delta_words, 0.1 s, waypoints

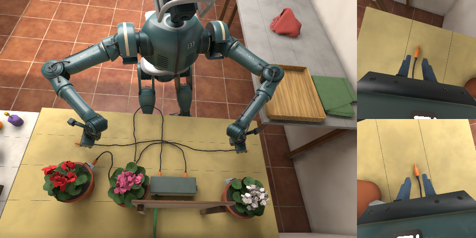R -337 909 333, -50 87 1, 1 0 100, 30. L 435 908 333, 51 86 1, 1 0 -100, 30. Base. Camera 966, 11 88 46, 99 -12 0

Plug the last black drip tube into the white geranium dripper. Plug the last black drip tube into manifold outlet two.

R left 6 down 13 close 9 L right 6 down 13 near 1 tipaway 0 close 8 B500499499
